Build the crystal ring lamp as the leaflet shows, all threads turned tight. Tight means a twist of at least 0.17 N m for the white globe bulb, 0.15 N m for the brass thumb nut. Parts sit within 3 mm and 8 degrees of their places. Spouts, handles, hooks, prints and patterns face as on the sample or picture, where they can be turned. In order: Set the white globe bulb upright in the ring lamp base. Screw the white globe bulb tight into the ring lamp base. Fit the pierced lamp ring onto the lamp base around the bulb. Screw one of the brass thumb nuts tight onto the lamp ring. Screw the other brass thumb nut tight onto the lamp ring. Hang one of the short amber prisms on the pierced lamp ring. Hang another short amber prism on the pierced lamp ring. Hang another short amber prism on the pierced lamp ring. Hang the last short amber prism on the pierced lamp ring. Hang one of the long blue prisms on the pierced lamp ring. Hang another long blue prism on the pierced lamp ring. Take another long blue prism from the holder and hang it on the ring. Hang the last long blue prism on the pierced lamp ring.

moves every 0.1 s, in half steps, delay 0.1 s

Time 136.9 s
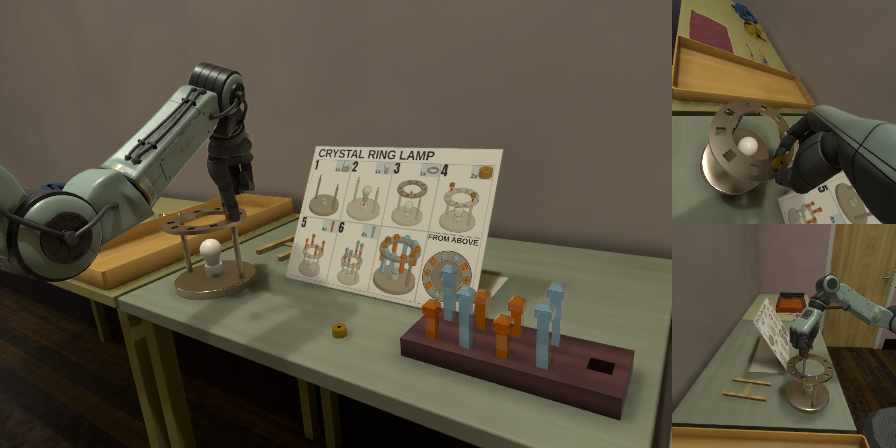C517 R443561480500600500486500599007t513537649i526573650m509554584r487550575e412538383

Rt504500500i497501500
Rt502498500i498503500
Rt502496500i500505500
Rt499497499i502503499
Rt492499500i508501500
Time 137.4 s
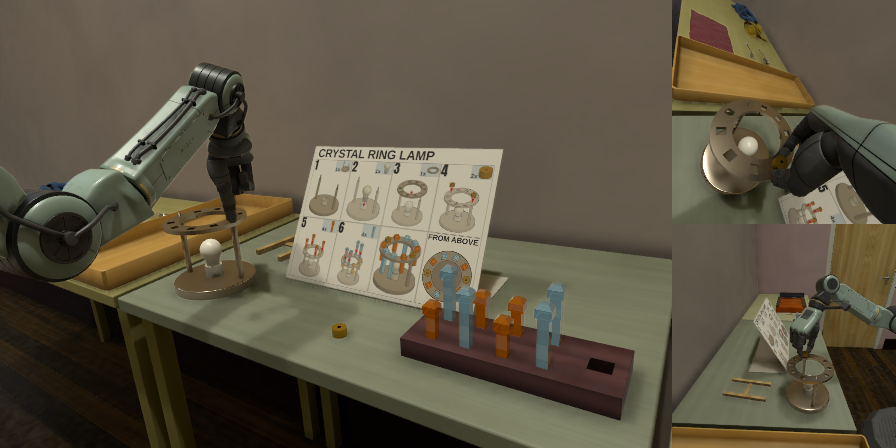C517 R443561480500600500486500599012t519534649i521577649m509554584r487550575e412538383

Rt486504500i513496500
Rt485508500i514492500
Rt491509500i509492500
Rt499509499i501492499
Rt506510499i496490498
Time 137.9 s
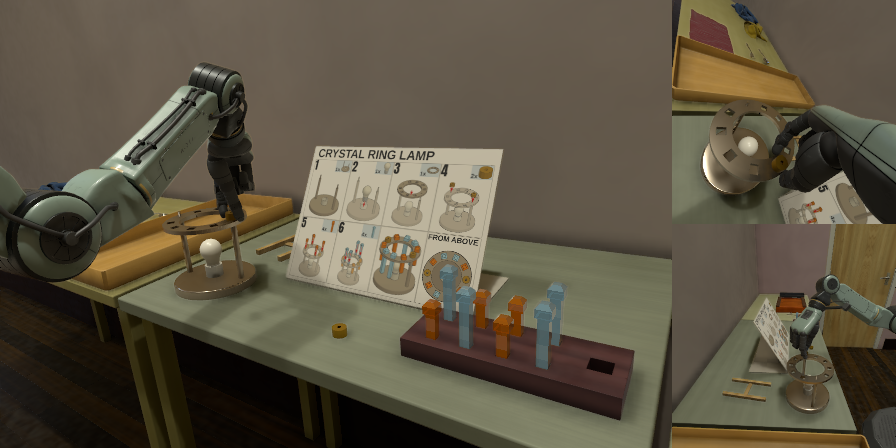C517 R443561480500600500486500599005t503539649i537572649m509554584r487550575e412538383

Rt509510498i494490497
R500500500t509506500i495493498
Rt509505500i495494498
Rt509505499i495494497
Rt510506498i495494497
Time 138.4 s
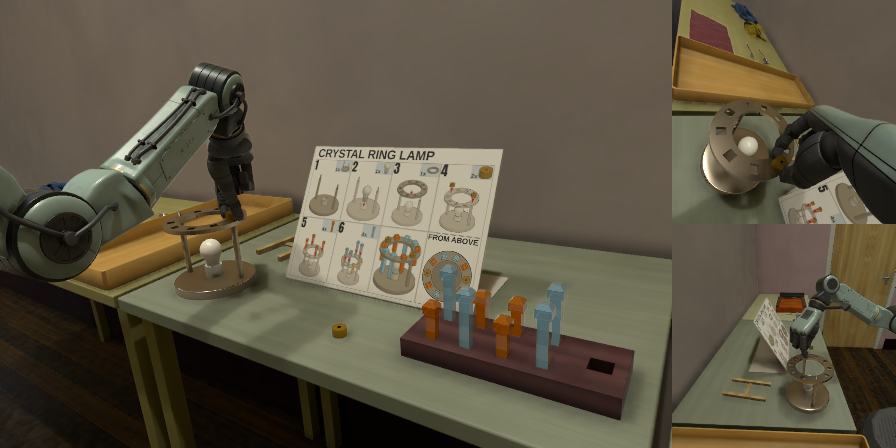C517 R443561480500600500486500599000t506542649i534569649m509554584r487550575e412538383

Rt511506498i494494497
Rt512507498i494494497
Rt512508497i494493497
Rt510509497i495492497
Rt509510497
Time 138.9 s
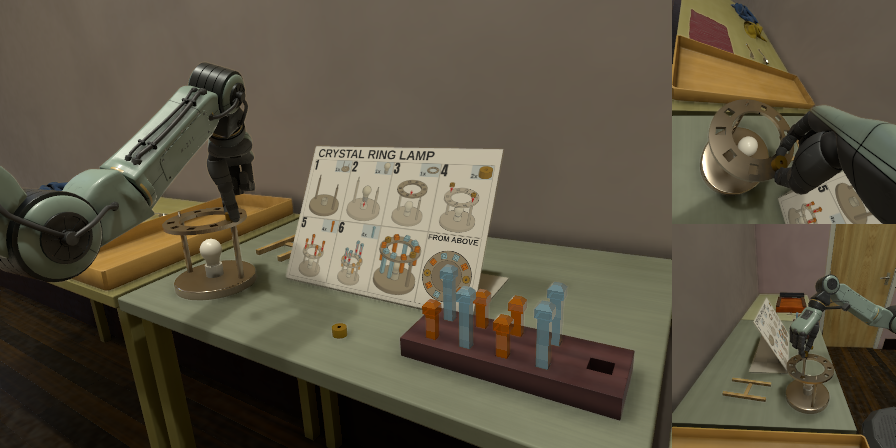C517 R443561480500600500486500599007t515537649i526573650m509554584r487550575e412538383

Rt503499500i497502500
Rt502496500i499505500
Rt500496500i500505500
Rt495498500i505502500
Rt488502500i511498500
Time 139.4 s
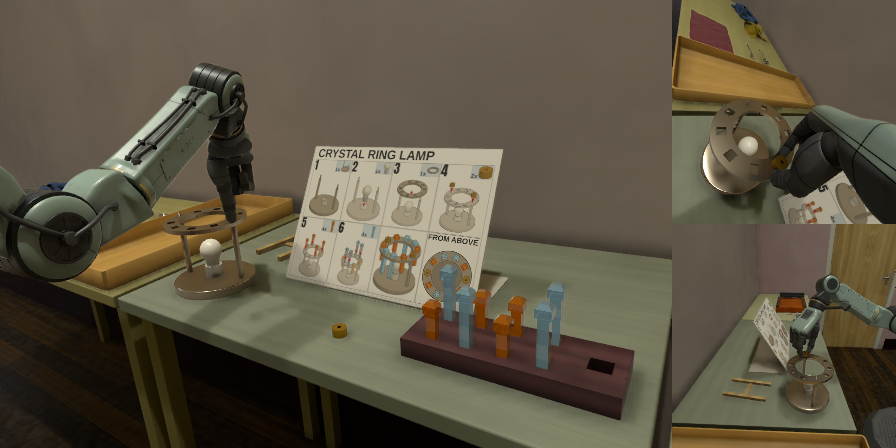C517 R443561480500600500486500599014t519533649i521578649m509554584r487550575e412538383

Rt485507500i514494500
Rt487509500i512492500
Rt496509499i505492499
Rt504510499i498491498
Rt509510498i494489497
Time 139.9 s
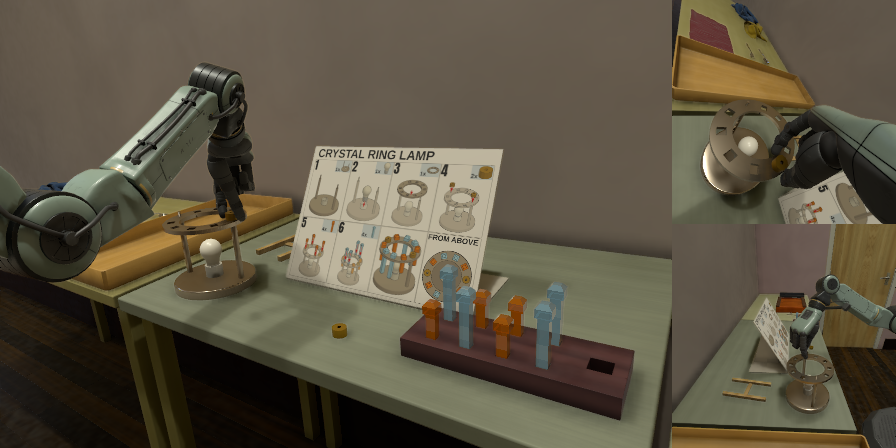C517 R443561480500600500486500599003t502541649i538571649m509554584r487550575e412538383

Rt509506500i495493499
Rt509505500
Rt509505499i495494497
Rt509505499i494495497
Rt511505498i494495497
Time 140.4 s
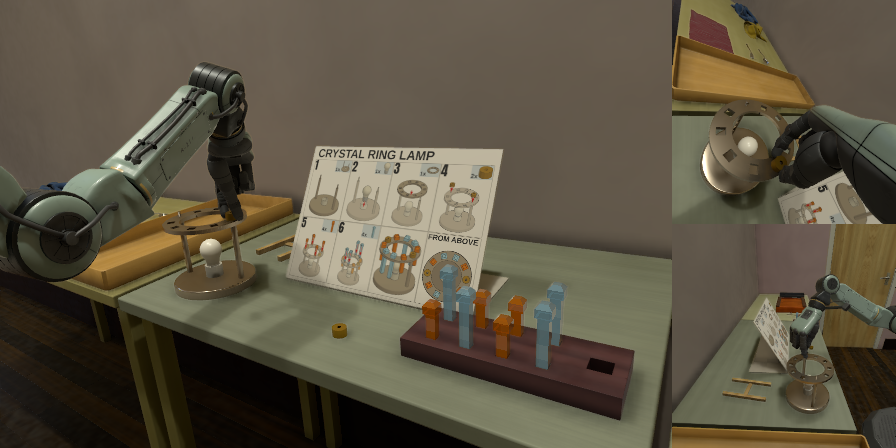C517 R443560480500600500486500599000t507542649i534569650m509554584r487550575e412538383

Rt511506498i493494497
Rt511508497i494493497
Rt511509497i495492497
Ri496491497
Rt505500500i497501500
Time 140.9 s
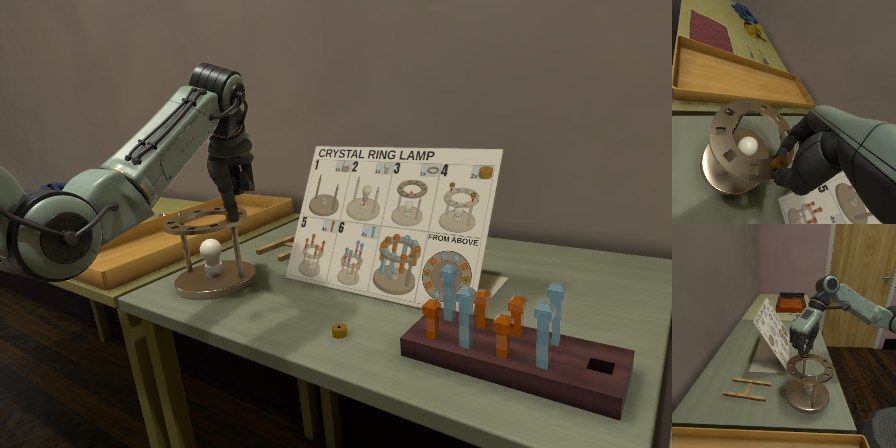C517 R443561480500600500486500599008t515537649i524574650m509554584r487550575e412538383

Rt503497500i499504500
Rt501496500i500505500
Rt497497499i503503499
Rt491500500i509500500
Rt486505500i514495500
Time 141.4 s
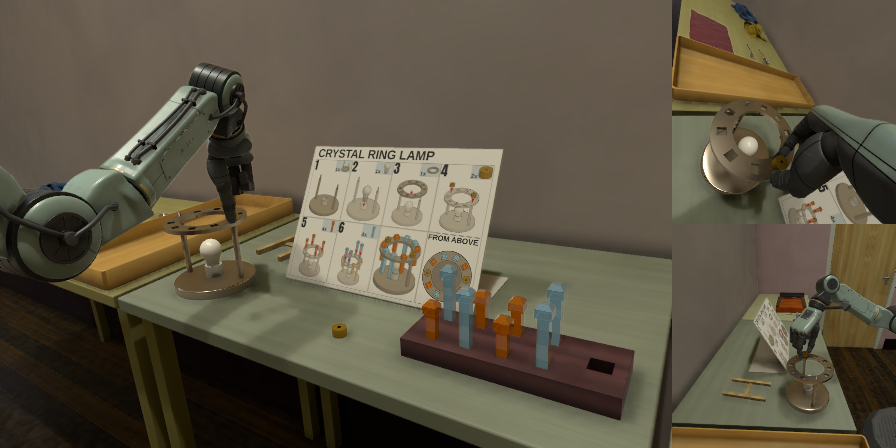C517 R443561480500600500486500599015t519532649i522578649m509554584r487550575e412538383

Rt486509500i514492500
Rt492509499i507492499
R500500500t500510499i499492499
Rt507510499i495490498
Rt508510499i494490498
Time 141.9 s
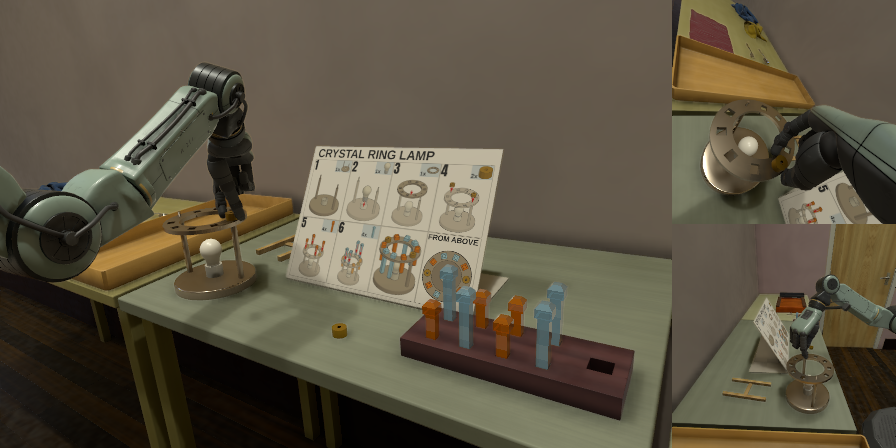C517 R443561480500600500486500599000t503542648i537569649m509554584r487550575e412538383

Rt509505500i496494498
Ri496495498
Rt510505499i495495497
Rt510505498i494495497
Rt511506498i493494497
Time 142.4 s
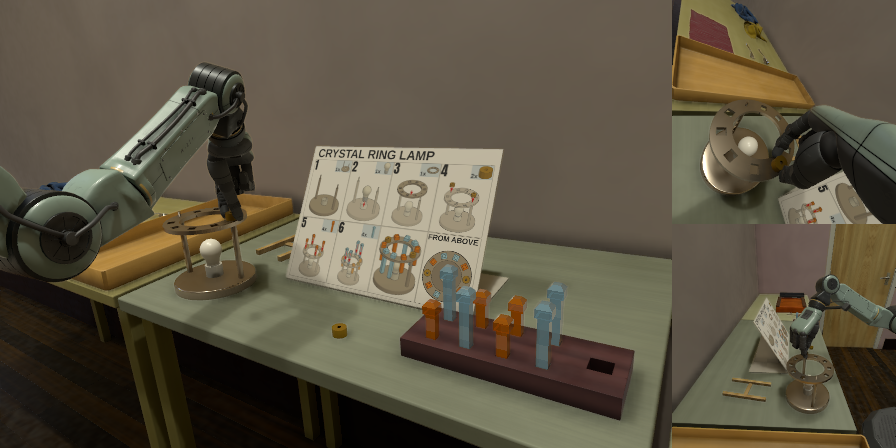C517 R443561480500600500486500599001t507542649i533569650m509554584r487550575e412538383

Rt512507498i494493497
Rt511508497i494493497
Rt511509497i496492497
Ri497491497
Rt503499500i498502500
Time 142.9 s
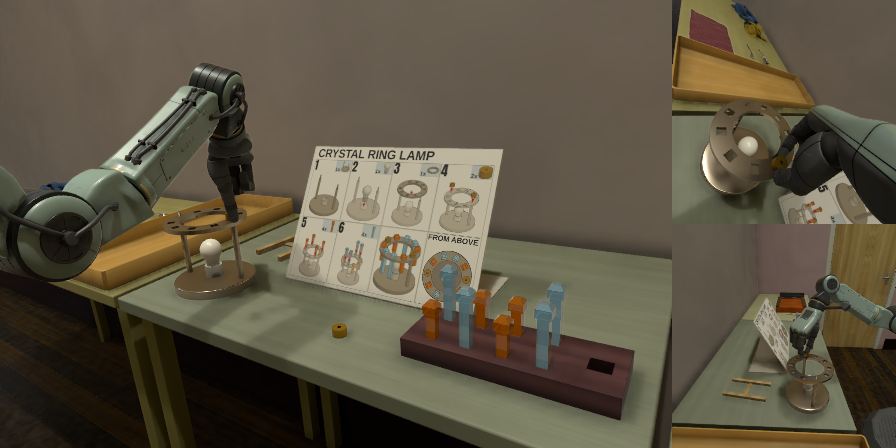C517 R443561480500600500486500599008t516536648i523574649m509554584r487550575e412538383

Rt502496500i500505500
Rt500496500i502505500
Rt494499500i506502500
Rt488503500i512497500
Rt485508500i514493500
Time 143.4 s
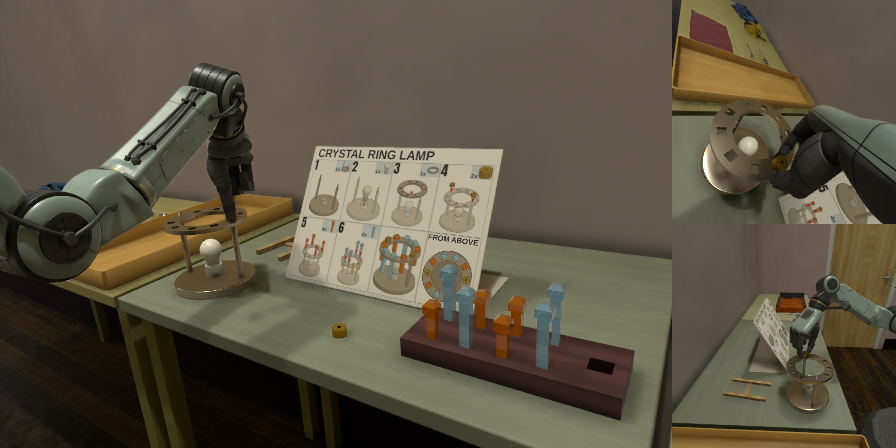C517 R443561480500600500486500599015t518532649i524579649m509554584r487550575e412538383

Rt489509500i510492500
Rt497509499i503492499
Rt505510499i497490498
Rt508510498i494490497
Rt509506500
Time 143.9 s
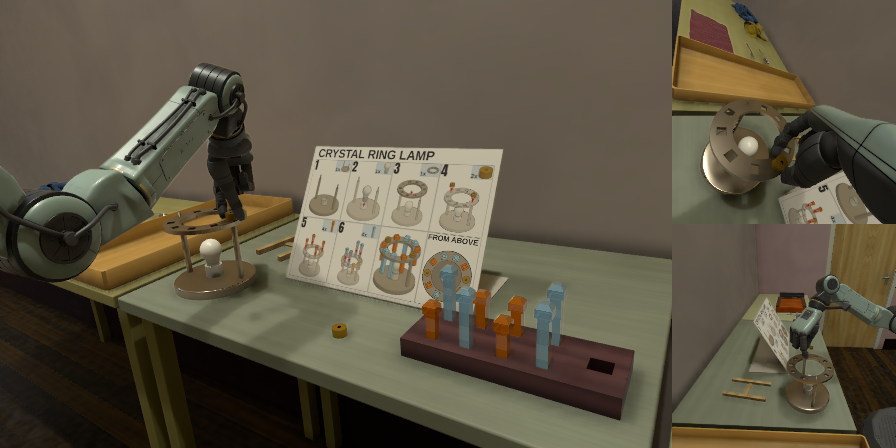C517 R443561480500600500486500599000t504543648i536568649m509554584r487550575e412538383

Ri495494498
Rt509505499i495495498
Rt510505498i495495497
Rt511505498i494495497
Rt512506498i494494497
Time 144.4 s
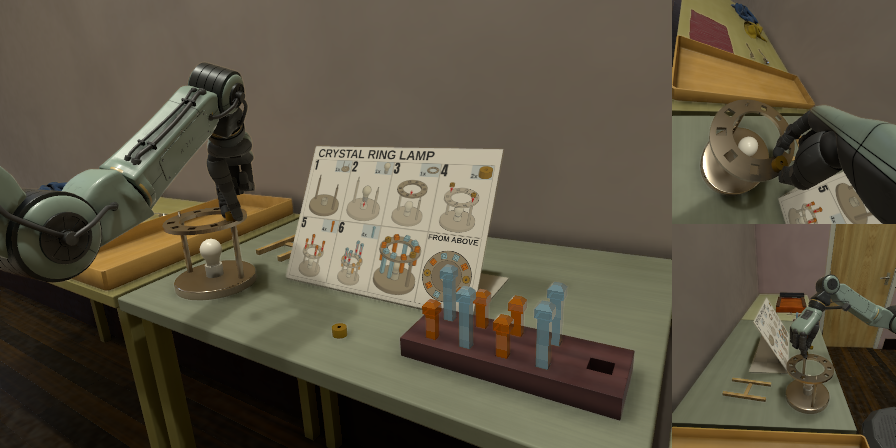C517 R443561480500600500486500599002t508541648i532570649m509554584r487550575e412538383

Rt512508497i494493497
Rt511509497i495492497
Ri496491497
Rt504500500i497501500
Rt502497500i499504500
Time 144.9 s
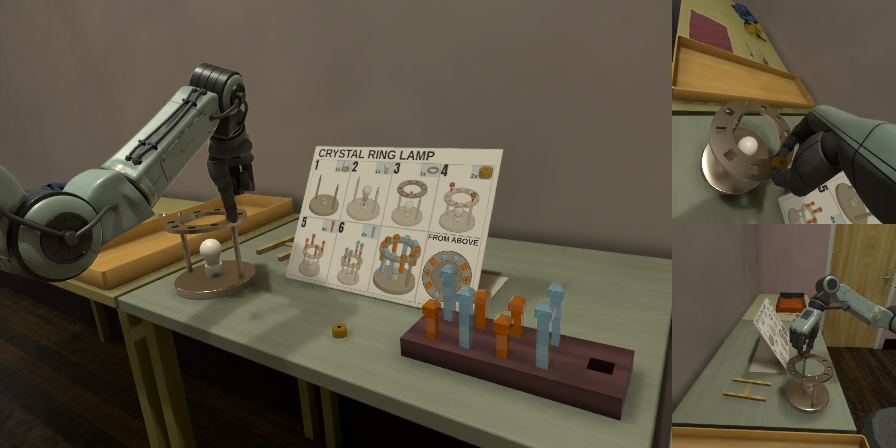C517 R443561480500600500486500599009t518536648i522574649m509554584r487550575e412538383

Rt501496500i500505500
Rt496498500i504503500
Rt490501500i510499500
Rt485506500i514494500
Rt486508500i513492500
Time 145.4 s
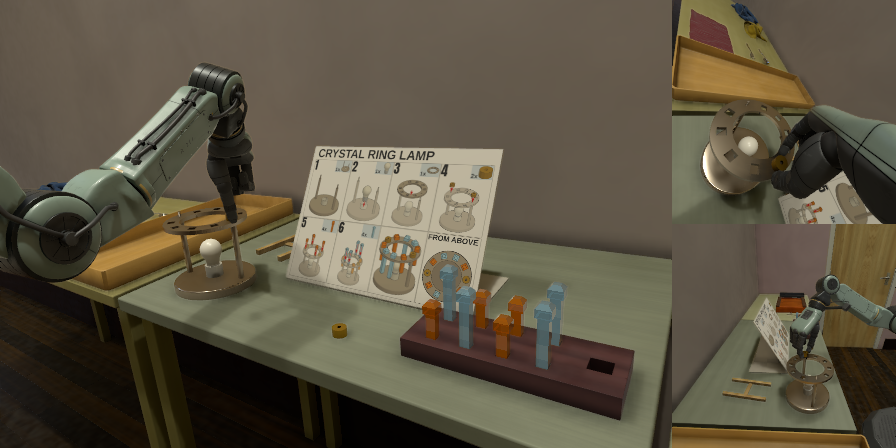C517 R443561480500600500486500599014t515533649i526578649m509554584r487550575e412538383

Rt493509499i506492499
Rt502510499i499491499
Rt508511499i494490498
Rt510506500
hold
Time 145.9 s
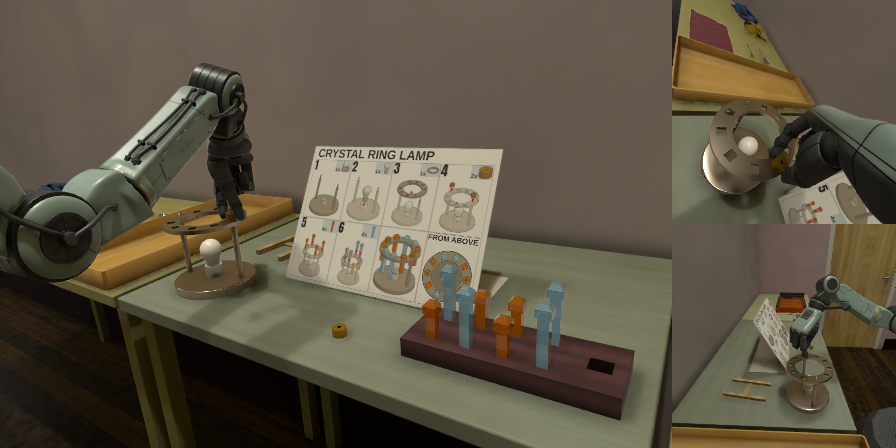C517 R443561480500600500486500599000t504544648i536568649m509554584r487550575e412538383

Rt510505499i496494497
Rt510505499i495494497
Rt511505498i494495497
Rt512506498i493494497
Rt512507498i493493497
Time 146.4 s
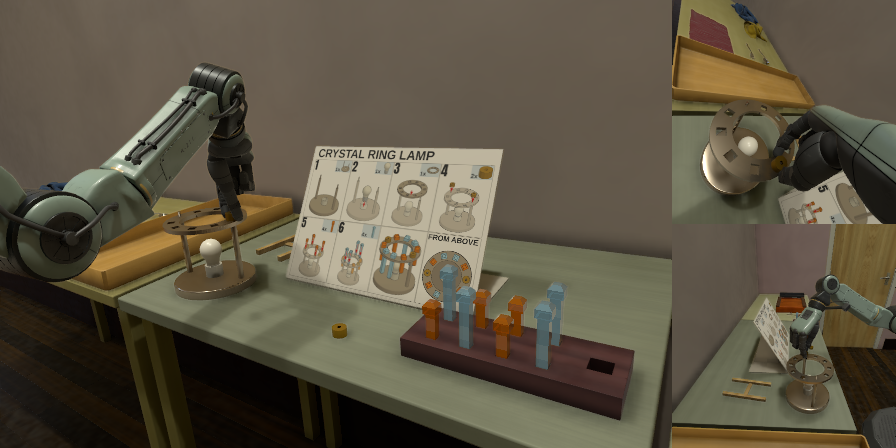C517 R443561480500600500486500599003t508540648i531571650m509554584r487550575e412538383

Rt511508498i494492497
Rt510510497i496491497
Rt505500499i497501499
Rt503498499i499503499
Rt502496500i500505500
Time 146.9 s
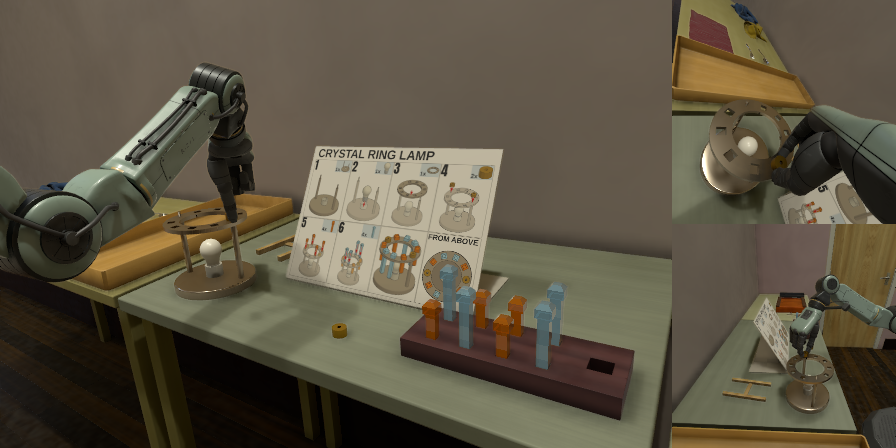C517 R443561480500600500486500599009t518536649i521574649m509554584r487550575e412538383

Rt498497500i502504500
Rt492499500i507501500
Rt486504500i513496500
Rt485508500i514492500
R500500500t491509500i509492500
